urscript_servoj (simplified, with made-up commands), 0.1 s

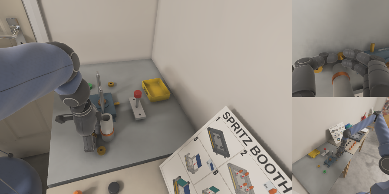R joints 31 116 -42 136 -60 8 84, 409 -594 7, 15 6 -99, 76 63 15, 11, tips 0 -18 158, 15 16 160, -15 15 160. Torso joints 514. Base. Camera 168 -924 578, 65 35 -68, 54 -84 8
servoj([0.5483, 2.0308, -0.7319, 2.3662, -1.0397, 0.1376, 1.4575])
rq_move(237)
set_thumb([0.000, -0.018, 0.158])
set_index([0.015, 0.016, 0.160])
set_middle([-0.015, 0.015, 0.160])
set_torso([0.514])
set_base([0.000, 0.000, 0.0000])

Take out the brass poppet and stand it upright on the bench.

servoj([0.5504, 2.0353, -0.7285, 2.3684, -1.0415, 0.1432, 1.4590])
rq_move(255)
set_thumb([0.000, -0.015, 0.157])
set_index([0.015, 0.013, 0.159])
set_middle([-0.015, 0.012, 0.159])
set_base([0.000, 0.000, -0.0003])
